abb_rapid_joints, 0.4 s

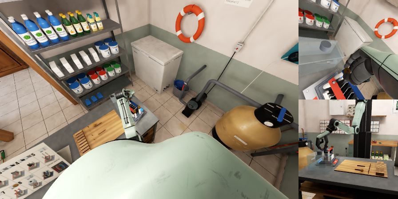R joints 23 18 93 -19 -78 31, 622 -277 162, 0 1 -100, 57 -82 0, 14, tips 20 39 148, 30 73 149, 8 71 150, -13 50 69. Torso joints 831. Base. Camera 83 -49 940, 43 -39 -82, -67 -74 0
MoveAbsJ [22.5,17.7,92.5,-19.0,-78.4,31.1], vmax, fine, tool0;
g_MoveTo 14.0;
Set_thumb [19.7,38.9,148.0];
Set_index [30.3,72.5,149.2];
Set_middle [7.7,71.4,149.8];
Set_ring [-13.3,50.1,68.7];
Set_torso [830.6];
Set_base [0.0,0.0,0.0];

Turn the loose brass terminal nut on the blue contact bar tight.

MoveAbsJ [16.4,24.8,81.2,-35.3,-92.7,66.5], vmax, fine, tool0;
g_MoveTo 0.0;
Set_thumb [21.6,55.1,142.8];
Set_index [29.3,65.1,147.0];
Set_middle [7.4,62.4,146.4];
Set_ring [-13.3,52.1,67.7];
